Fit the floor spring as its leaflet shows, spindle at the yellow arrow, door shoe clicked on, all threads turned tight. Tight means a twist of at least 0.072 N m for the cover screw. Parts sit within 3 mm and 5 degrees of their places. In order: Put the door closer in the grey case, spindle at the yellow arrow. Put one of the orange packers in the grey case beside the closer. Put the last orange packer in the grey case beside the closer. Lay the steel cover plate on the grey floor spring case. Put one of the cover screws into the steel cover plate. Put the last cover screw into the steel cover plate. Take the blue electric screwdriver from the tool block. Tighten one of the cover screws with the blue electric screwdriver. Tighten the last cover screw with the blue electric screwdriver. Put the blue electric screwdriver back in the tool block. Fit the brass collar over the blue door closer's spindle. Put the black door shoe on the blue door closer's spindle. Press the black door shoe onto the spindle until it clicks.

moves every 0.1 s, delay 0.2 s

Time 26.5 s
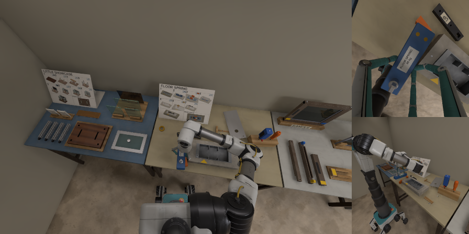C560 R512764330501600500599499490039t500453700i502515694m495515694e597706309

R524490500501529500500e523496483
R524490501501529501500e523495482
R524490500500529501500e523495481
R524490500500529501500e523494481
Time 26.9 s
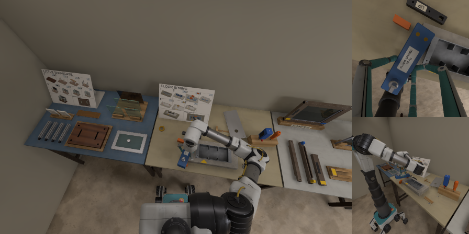C560 R522762330501600500589499454039t500453700i502515694m495515694e605705302

R524489500501529500500e522492482
R525490500501529500500e522492481
R525490501501528500500e522491480
R526491501501528500500e523491479
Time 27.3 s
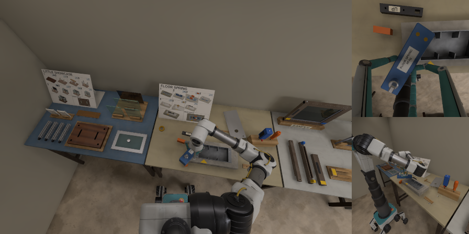C560 R530761330500600499569499428039t500453700i502515694m495515694e611704297

R527491500501528500500e523490478
R527491500501529500500e523488478
R529491500501529500500e523487477
R530492501501529500500e523485476
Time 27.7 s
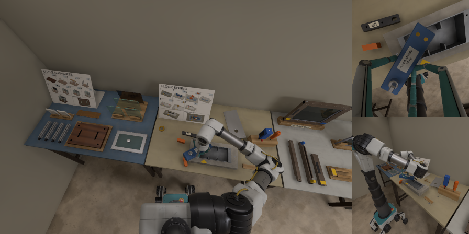C560 R538760331500600499546499411039t500453700i502515694m495515694e615702292

R531493501502529500500e523484475
R533493501502529500500e523482474
R535495500502528500500e523481472
R536497501501527500500e522480472
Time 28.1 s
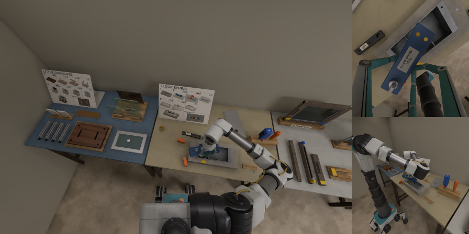C560 R548760332500600499514499401039t500453700i502515694m495515694e621699285

R534501501501524499500e519480475
R526503500501519499500e514485480
R517505500502513499500e510489485
R507502499e505494492
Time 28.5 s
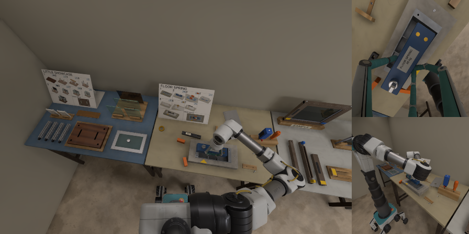C560 R560762332500600499479499402039t500453700i502515694m495515694e628693275

R502498499e504494495
R499494499501501500500e502496498
R499493499e502496498
Re502496498
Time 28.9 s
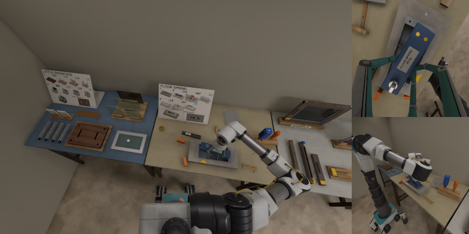C560 R564764332500600500471500404039t500453700i502515694m495515694e629692273

R499493498501500499500
hold
hold
hold
